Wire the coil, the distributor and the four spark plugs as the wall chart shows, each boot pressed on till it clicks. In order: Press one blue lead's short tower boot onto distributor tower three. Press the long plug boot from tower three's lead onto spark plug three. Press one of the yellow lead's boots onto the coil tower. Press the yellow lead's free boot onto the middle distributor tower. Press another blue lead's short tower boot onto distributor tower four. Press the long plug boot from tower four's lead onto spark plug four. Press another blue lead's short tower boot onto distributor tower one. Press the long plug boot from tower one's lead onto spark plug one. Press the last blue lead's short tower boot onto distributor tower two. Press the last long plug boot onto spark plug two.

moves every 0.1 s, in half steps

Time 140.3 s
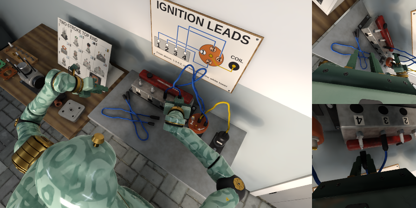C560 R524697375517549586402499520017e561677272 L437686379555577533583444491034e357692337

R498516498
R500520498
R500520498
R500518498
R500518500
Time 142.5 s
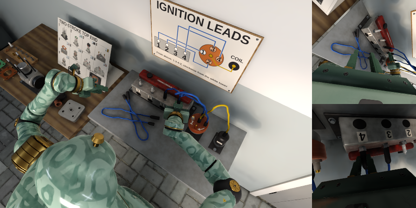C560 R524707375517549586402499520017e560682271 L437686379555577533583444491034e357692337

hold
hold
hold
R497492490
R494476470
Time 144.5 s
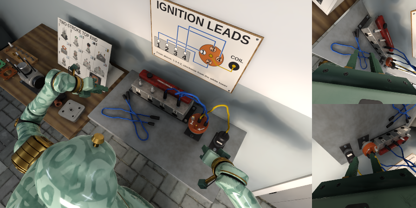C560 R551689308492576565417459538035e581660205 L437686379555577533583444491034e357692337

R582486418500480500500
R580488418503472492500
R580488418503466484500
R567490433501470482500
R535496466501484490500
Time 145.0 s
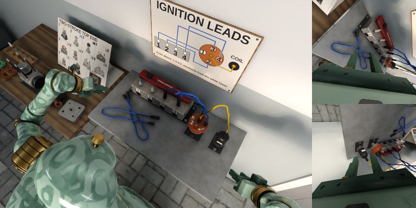C560 R572686286483576562407467515035e570643180 L437686379555577533583444491034e357692337

hold
R500500500
hold
L506502506504492504507e495484510
L521510520513480515500e488448533
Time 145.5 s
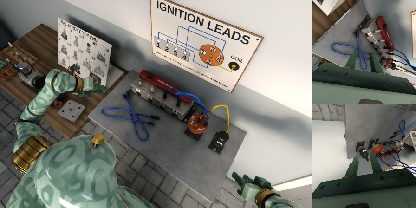C560 R573686285482576562406467513035e569643179 L437687379553577535584446493041e357691338

L528514528520472522500e494424552
L520510522517476517500
L513506511509484511500
L514506507505490508500e514470529
L512508507505490508503e504448528
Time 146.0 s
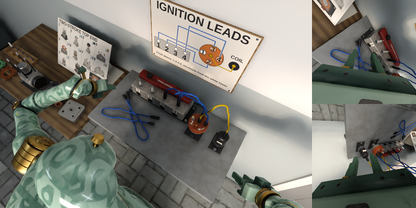C560 R573686285482576562406468513035e569643180 L443690385533578553591459504041e359678349

L512506507505490508500e504434530
L510506507505490508500e510428531
L510508507503492508500e514432527
L507510509503490508500e518432525
L507514509501488510500e526430528
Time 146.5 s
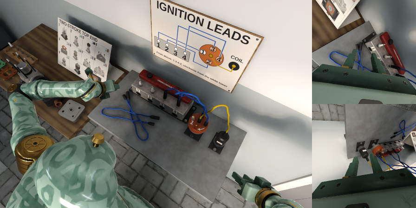C560 R573686285482576562406468513035e569643179 L445692387521578559593466512044e363659357

L507516509501488512500e536434529
L507518509501488512500e542444525
L507518509501488514500e548454526
L507518509501486514500e554464524
L509518509501486512500e549474522
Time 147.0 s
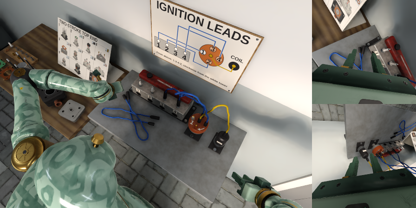C560 R573686285482576562406467513035e569643180 L448698390504579562594477524044e375645364

L511536513499482518500e570474525
L515570521494472528500e612480530
L512584529494468528500e617492524
L500584526492474522500e585514514
L493562518493484514500
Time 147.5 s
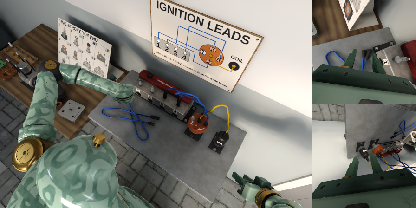C560 R573687285482576562406467513035e569643180 L450715396473579555589498546044e400643370

L493526508
L498506500
hold
hold
hold
hold
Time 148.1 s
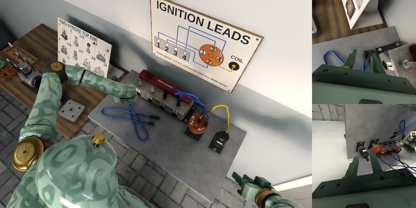C560 R573686285482576562406467513035e569643179 L450719397470579554587501548044e402645370

L491514519500498500486
L483532537
L483544537500498500500
L488546529
L493540518
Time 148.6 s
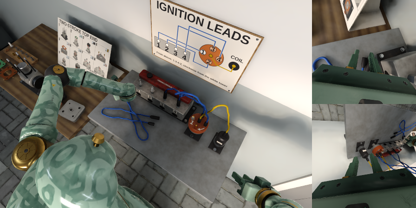C560 R573686285482576562406467513035e569643180 L447728405469579553587501550030e401651370

L498530506
L502520500
L504512498
L510506499
L516502499
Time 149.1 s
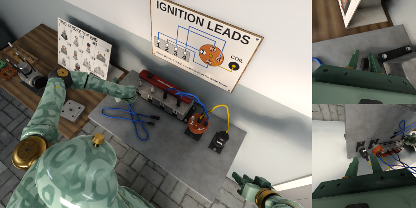C560 R573686285482576562406468513035e569643179 L447733406469579553587501550030e403654370

L516498495
L513498489
L507500484
L503500482
L501500482
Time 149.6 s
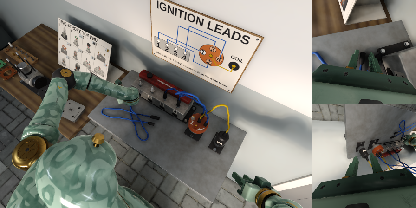C560 R573686285482576562406467513035e569643180 L450733403469579553587501550030e405654370

L501500484
L501500490
L500500496
hold
L500500498500500500470
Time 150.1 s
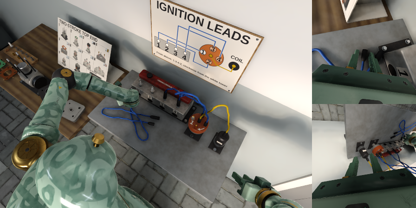C560 R573686285482576562406467513035e569643180 L451734401469579553587501550030e406654370

hold
hold
hold
hold
hold
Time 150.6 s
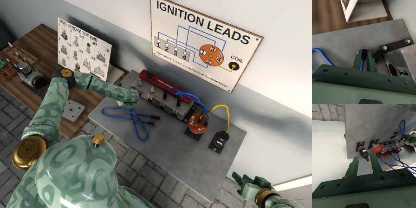C560 R573686285482576562406467513035e569643180 L451734401469579553587501550016e406654370

L501462490496512502500
L504424478491526507500
L504410466487540513500
L509410459483554517500
L511420457483558519500
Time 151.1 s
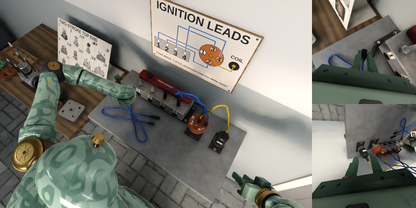C560 R573686285482576562406467513035e569643179 L452716394479581554597512521016e399641370

L511430457485560519500
L513438457487562517500e477448486
L513442457489562517500
L513446457491562517500
L515450457493562518500
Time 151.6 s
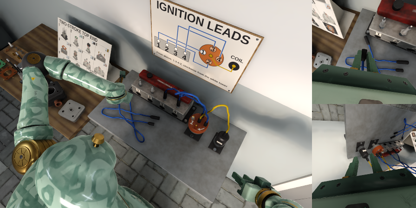C560 R573686285482576562406467513035e569643180 L456699382496585552589527463016e392628366

L517452459495564518500
L517456461497562516500
L521458459499562516500
L523458462499562516500
L523460462501564516500
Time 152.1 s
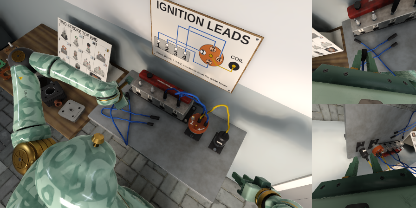C560 R573686285482576562406467513035e569643180 L461687371513587548547538420016e388620362

L523462462505562514500
L525462464507562513500e495474486
L527464464509564513500e495474486
L529466464511562513500
L529466466511562511500
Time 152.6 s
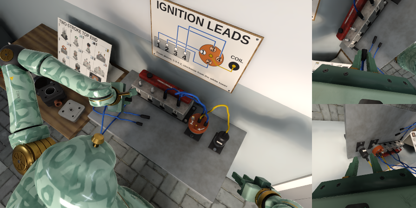C560 R573686285482576562406467513035e569643179 L469677360529586543488548413016e387614359

L531466466513562511500
L531468464515562511500
L531470464517560509500
L533470466518560507500
L535470466522562508500
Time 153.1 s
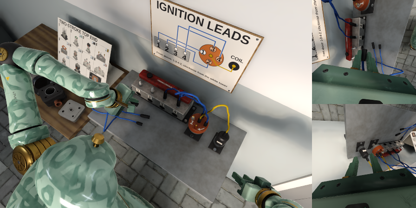C560 R573686285482576562406467513035e569643179 L477668351544583535439556443016e387610357

L535470466524562508500e511480491
L537472465524560506500e515480489
L539470461524560506500
L539470461526558504500
L543470461528558502500
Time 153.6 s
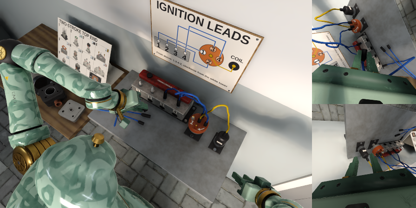C560 R573686285482576562406467513035e569643180 L488660341556579525419558500016e392605355

L545472459530558500500
L547472457530558500500
L549472457532556500500
L551472456532554498500
L553470454534556496500e539482489
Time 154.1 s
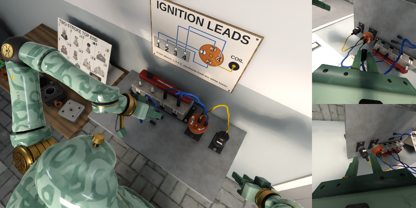C560 R573686285482576562406468513035e569643180 L501653329567573515434548558016e402601353

L556470452534556494500e541482487
L558472450534554494500
L560472450537552493500
L562472450539552491500
L564472448539550491500
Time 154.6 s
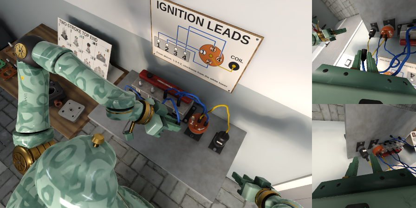C560 R573686285482576562406468513035e569643180 L518645315575566502477523595016e415597349

L564472450537548491500
L557476454533542490500
L534486472519524493500
L509494493506508496500
hold
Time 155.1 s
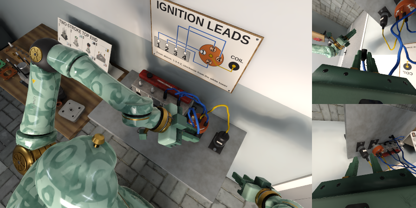C560 R573686285482576562406467513035e569643180 L530640306578562494508500600016e426596346

hold
L500500500
hold
hold
hold
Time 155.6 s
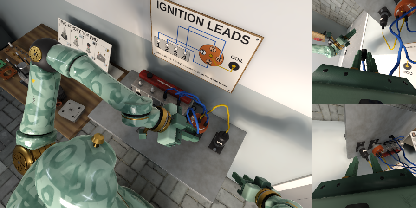C560 R573686285482576562406467513035e569643179 L529640306578562494507500600016e426596346

hold
hold
hold
hold
hold
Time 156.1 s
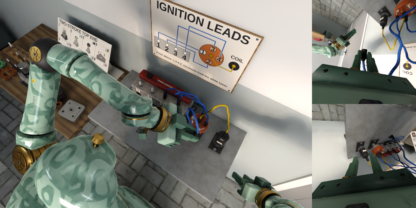C560 R573686285482576562406467513035e569643179 L529640306578562494507500600016e426596346

hold
hold
hold
hold
hold
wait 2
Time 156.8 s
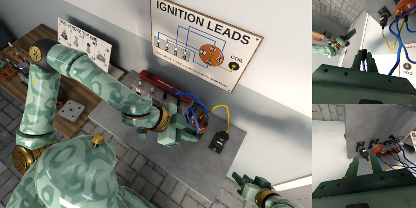C560 R573686285482576562406467513035e569643179 L529640306578562494507500600016e426596346

hold
hold
hold
hold
hold
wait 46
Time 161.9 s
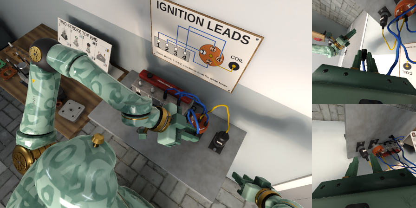C560 R573686285482576562406467513035e569643179 L529640306578562494507500600016e426596346

hold
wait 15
L481484463500498500500
L461478427500496500500
L455516423502494500500e499460454
L462564439502494500500
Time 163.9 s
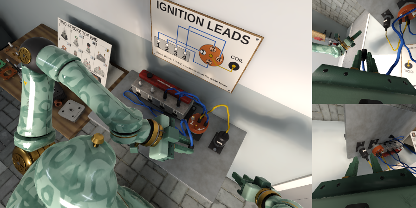C560 R573686285482576562406467513035e569643180 L523639294579561497504500600016e425590339

L479596482500494502500
L496610522
L508606555498498500500
L513594575500496500500
L517578591
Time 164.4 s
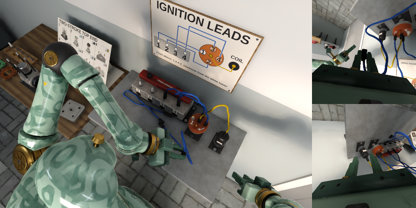C560 R573686285482576562406467513035e569643180 L523667301579562499500501600016e434600346

L525564604
L526556610500496498500
L526550612
L524548616502496500500
L524544616502496500500e491532519
